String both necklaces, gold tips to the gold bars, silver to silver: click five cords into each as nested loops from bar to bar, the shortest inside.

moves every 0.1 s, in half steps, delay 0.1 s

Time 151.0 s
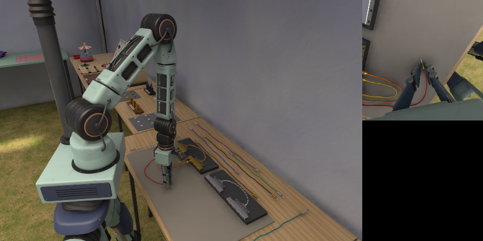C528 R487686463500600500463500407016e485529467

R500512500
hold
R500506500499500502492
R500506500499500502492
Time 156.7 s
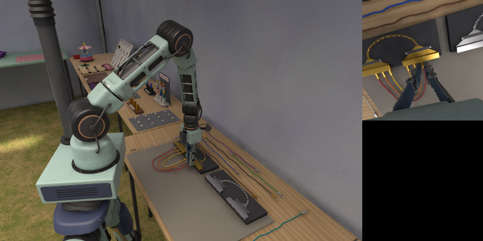C528 R513678495500600500551501414014e498532455

R513460579500440500500
R515472599500424500500
R518484609500416500500e526556522
R518494613500412500500e527570531
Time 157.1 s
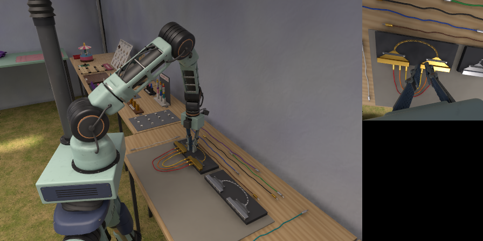C528 R517671516500600500588500452016e501539457

R519502611500412500500
R517510611502414501500
R517516611502416501500
R518518602503420499500
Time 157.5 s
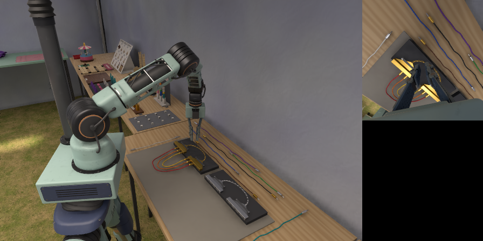C528 R521673540499600499599501515016e503558468

R511516585503434499500
R509514557503454499500
R505508532503474499500
R503502514
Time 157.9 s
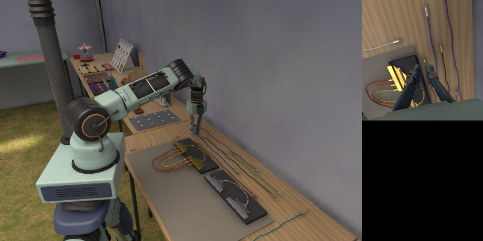C528 R523676553499600499587501550016e500571477

hold
hold
hold
R503510497
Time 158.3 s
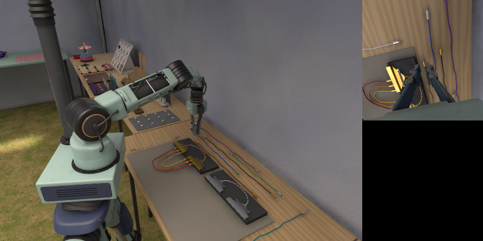C528 R523676554500600500586500550016e499571477

R506520496500502500500
R510536491500504500500
R512544490500506500500
R512540491501506498500
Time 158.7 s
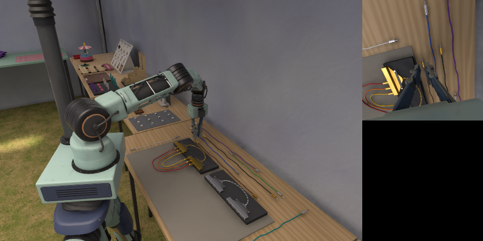C528 R525683552499600500588501548016e500575477

R506532496
R501524498
R500520500500500500500
R500512500
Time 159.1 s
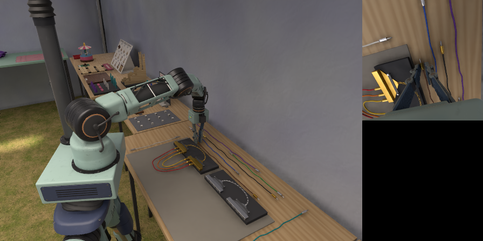C528 R526688551500600500588500547016e500579478

hold
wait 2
R500506500500500500492
R500506500500500500492
R500506500499500502492
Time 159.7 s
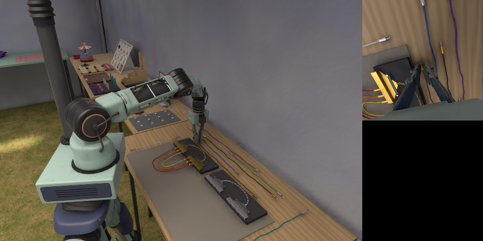C528 R526688551500600501588499547014e500579478

R500504500497500501490
hold
R498504499500500500500
hold
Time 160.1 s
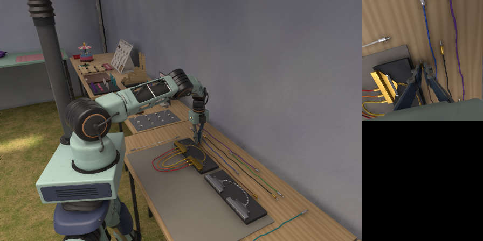C528 R526689551500600500588500547008e500579478

hold
R499486497
R502464494500502500500e510472484
R517432476500512500500e521446467
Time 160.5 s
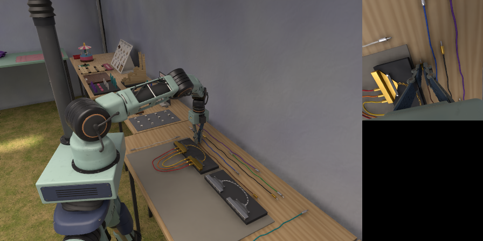C528 R526685551500600500589500546008e501576476

R532412452500522500500e527422450
R547402430499530502500e529412432
R554404416499536502500e528416425
R556408412497538501500
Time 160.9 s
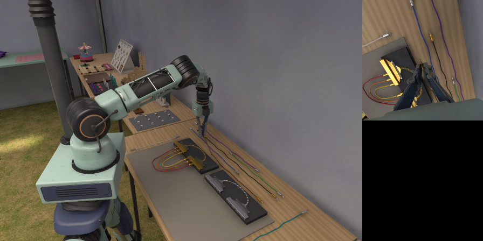C528 R533668540501600501595499530008e507558463

R558406411497538501500
R556406412499538502500
R556406412499538502500
R556406412497538501500
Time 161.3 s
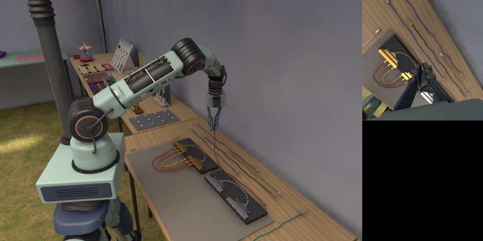C528 R546648520500600501600500502008e508542446

R558408412497538501500
R558410412497538501500e492460442
R558408411500538500500
R556408412500538500500
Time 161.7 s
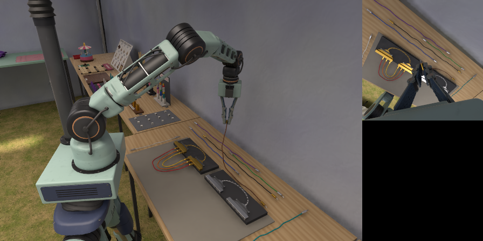C528 R558627501500600500596500473008e505531433

R555408414497538501500
R558408412498538499500
R557410414501536496500
R553410413503536492500
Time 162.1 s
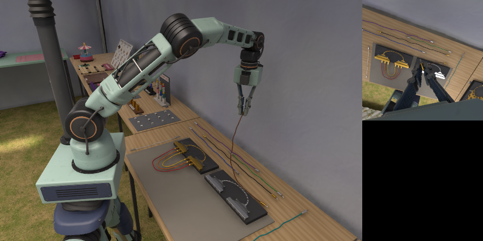C528 R570607482501600501585500447008e502525425

R554406411504538489500
R553406413506538485500
R554406411506538483500
R550410416506536485500
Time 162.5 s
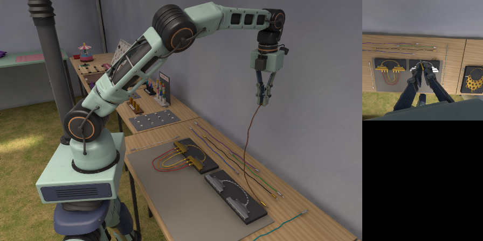C528 R582586462511599503565496424008e497519418

R544422427505532487500e495496479
R533442446504524489500e496496482
R519464465503514492500
R509482486501506496500
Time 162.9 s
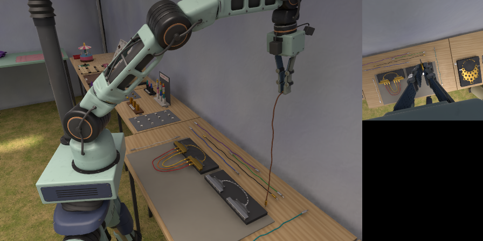C528 R590571447520598505547494412008e495518414

hold
hold
hold
hold
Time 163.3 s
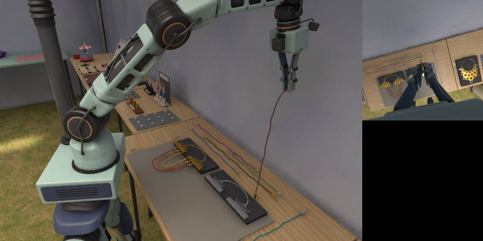C528 R591569446521598505546494411008e495518414

R498490499499500496500
R496478501
R487460502501500496500
R481450506501500496500
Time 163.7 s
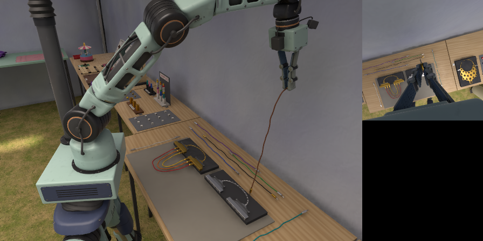C528 R590566446523597504546493411008e493515414

R471450509
R462456512501500503500
R454474515500500506500
R448490515498500510500
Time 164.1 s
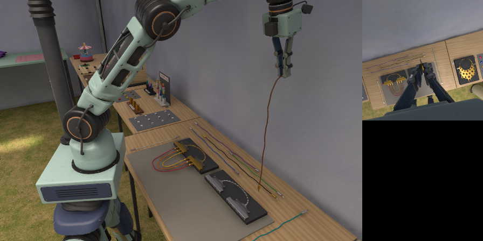C528 R583556448524597505546493411008e487511414

R437498520499500515500
R428502523498500516500
R418502525496500518500
R409502528495500519500
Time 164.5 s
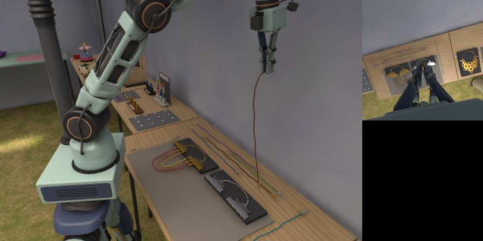C528 R569556453514599504546497411008e480506415

R401502532495500519500
R394504534494500521500
R397504532493500519500
R404504531494500517500e468484505
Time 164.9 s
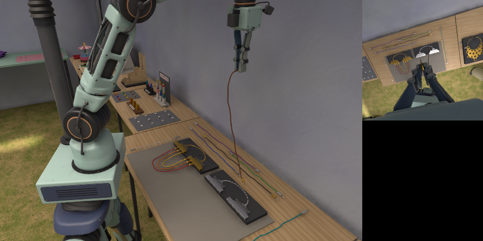C528 R547557460500600500546499411008e471501418

R409506528494500517500
R420512526493500514500
R429528525493500514500
R437546522491500512500
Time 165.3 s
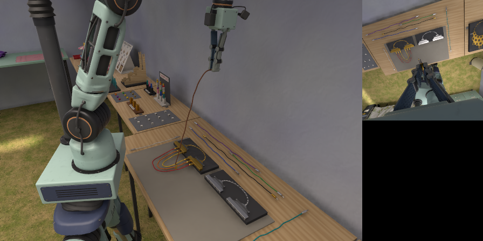C528 R528559466490599494546500411008e465499419

R449558517492500510500
R457560514495498509500
R469548510495500509500
R476536508493500508500
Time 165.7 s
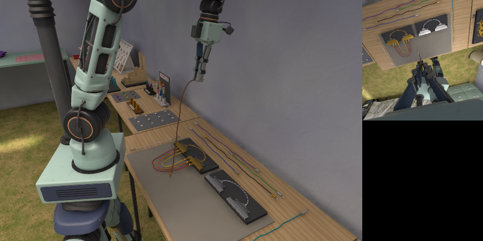C528 R517571470482598488547498412008e464498421

R476530506493500508500
R471528502492500510500
R449542499490500509500
R428562499488498509500
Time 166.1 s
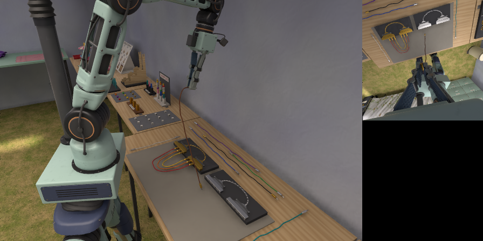C528 R511579471476595483547496412008e466499422

R411574510488498504500
R408580524487498500500
R412582538492498493500
R418582551498498489500e504504525
